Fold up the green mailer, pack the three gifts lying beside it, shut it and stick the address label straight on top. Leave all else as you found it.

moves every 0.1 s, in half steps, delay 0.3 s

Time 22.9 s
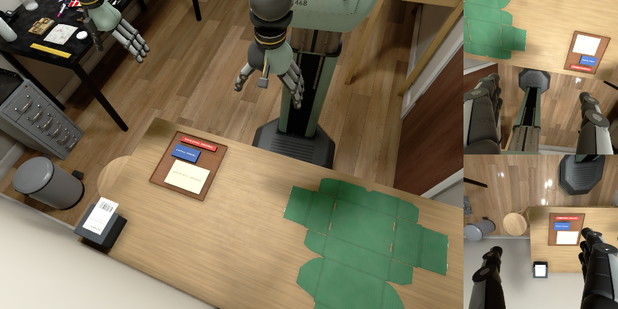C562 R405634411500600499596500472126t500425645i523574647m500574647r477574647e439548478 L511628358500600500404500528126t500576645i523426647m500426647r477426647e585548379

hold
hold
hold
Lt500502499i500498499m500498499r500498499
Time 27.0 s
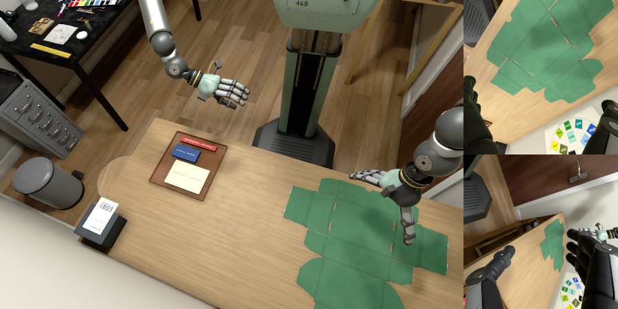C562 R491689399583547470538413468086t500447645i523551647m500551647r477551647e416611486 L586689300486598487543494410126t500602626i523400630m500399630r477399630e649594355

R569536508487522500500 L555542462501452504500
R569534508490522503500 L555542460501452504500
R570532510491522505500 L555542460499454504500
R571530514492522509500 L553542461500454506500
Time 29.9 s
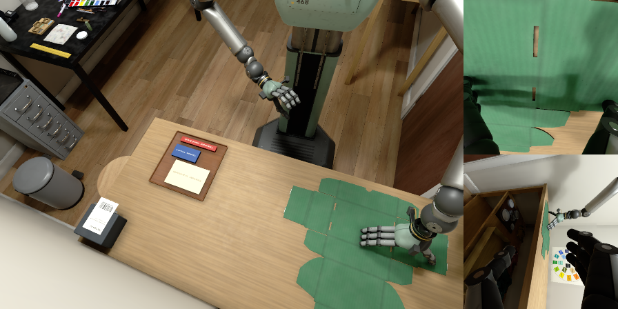C562 R537726416557517420510401487086t500447645i523551647m500551647r477551647e453663516 L610740282490598482593503463126t500602626i523398629m500399630r477399630e640627353

R498498501 Li500501501
R498500499
Lt500498502
Lt500499501i500501501m500499499r500499499
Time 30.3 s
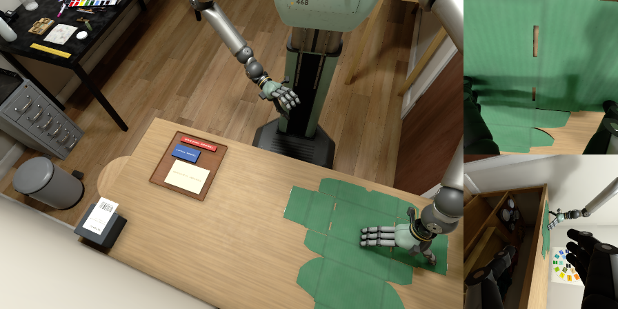C562 R537726416557517420510401486086t500447645i523551647m500551647r477551647e453663516 L610740282489598482593503463126t500603625i523398629m500399630r477399630e640627353

Lt500497503i500502502m500501501r500501501
Lt500496503i500503502
L488514516
L473520533499500496500
L463522549500500494500
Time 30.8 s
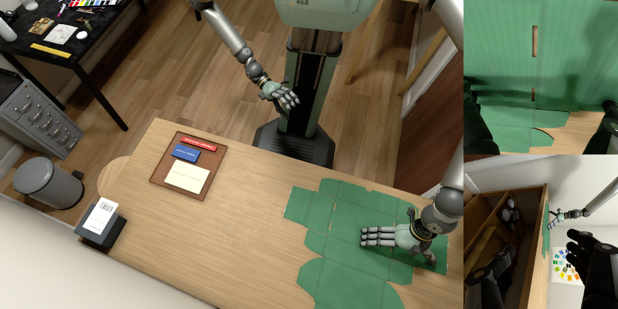C562 R536726415557517420510402486086t500447645i523551647m500551647r477551647e453663516 L610740282490598482593503463126t500602625i523397628m500399630r477399630e640627353

L459522558501500491500
L460522560502500493500
L460522560502502493500
L462522560501502491500
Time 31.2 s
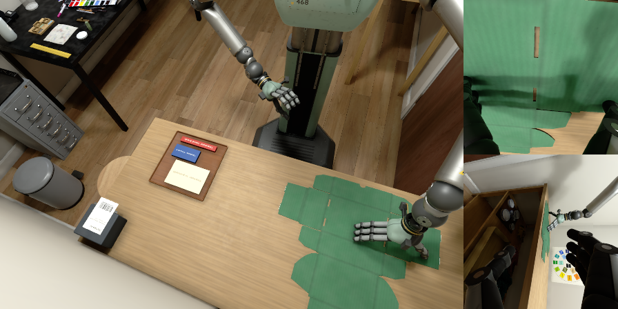C562 R536726416557517420510401486086t500447645i523551647m500551647r477551647e453663515 L603740289490598483593503464126t500602625i523398628m500400630r477400630e641626353

L460522560501502491500e487504498
L461522562502502493500e484504495
L461520562502502493500
L462520562501502491500
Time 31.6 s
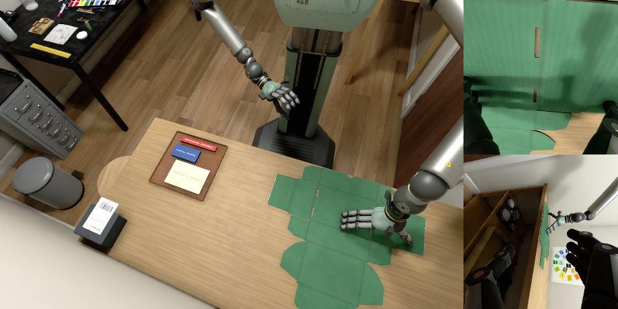C562 R536726415557517420510402486086t500447645i523551647m500551647r477551647e453663515 L595740299492599486593503464126t500602625i523398628m500399630r477400630e642626353

L462520560501504491500
L464520559504504493500
L464520559504502493500
L462520562501502491500
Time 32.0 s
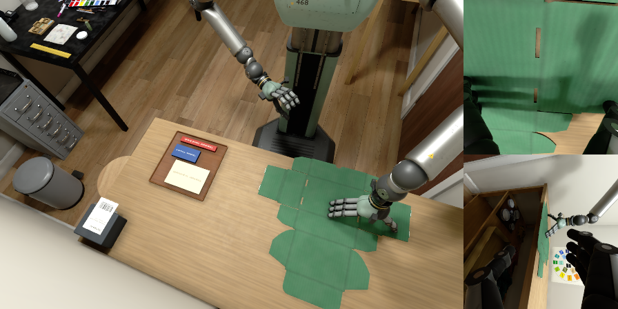C562 R536726415557517420510402486086t500447645i523551647m500551647r477551647e453663515 L587741310493599488593502464126t500602625i523398628m500399630r477400630e640626353

L462520560501502491500
L464520559504502493500
L462520562504502493500
L462520562503504491500e458512494
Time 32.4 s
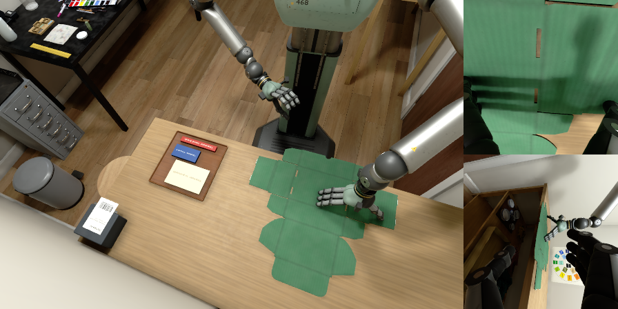C562 R536726415557517420510402486086t500447645i523551647m500551647r477551647e453663516 L580741318495599491593502464126t500602625i523398628m500398629r477400630e637627352

L462520562e454512493
L464520559504502493500
L466520559503502491500
L464520559503502491500
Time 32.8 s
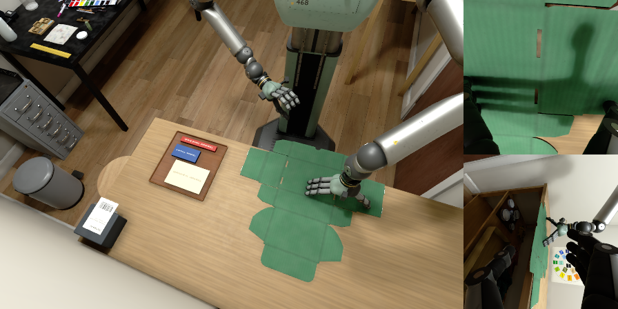C562 R536726415557517420510402486086t500447645i523551647m500551647r477551647e453663516 L570741330497600495593501464126t500603625i523398628m500398629r477399630e631628351

L464520559503502491500
L473520550
L488520531500504494500
hold
